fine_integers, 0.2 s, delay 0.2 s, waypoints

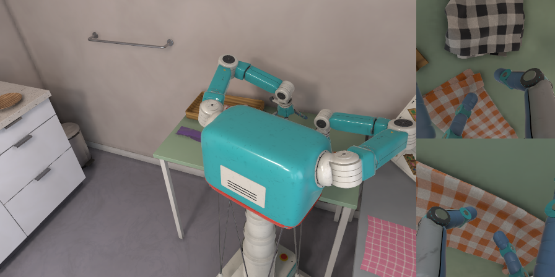R 365 -78 72, 3 0 -100, 2 100 0, 32, tips 0 -23 123, 94 0 110, 0 22 123, -96 0 108. L 451 141 134, 26 4 -96, 79 56 24, 32, tips 0 22 123, 96 0 108, 0 -23 123, -95 0 110. Base. Camera -739 -462 1095, 56 55 -62, 64 -76 -9
36471,-7803,7248,285,31144,3,3173,0,-2274,12293,9442,0,11020,0,2238,12313,-9627,0,10835,45102,14093,13394,13571,25829,2348,3201,0,2247,12299,9594,0,10828,0,-2294,12340,-9498,0,10972,0,0,0

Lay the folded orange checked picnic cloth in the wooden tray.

36555,-7669,6917,288,31146,2,3210,0,-2284,12292,9634,0,10830,0,2288,12299,-9631,0,10791,46092,12128,13308,11768,27041,1755,3300,0,2364,12291,9602,0,10819,0,-2283,12344,-9614,0,10880,5,5,-8
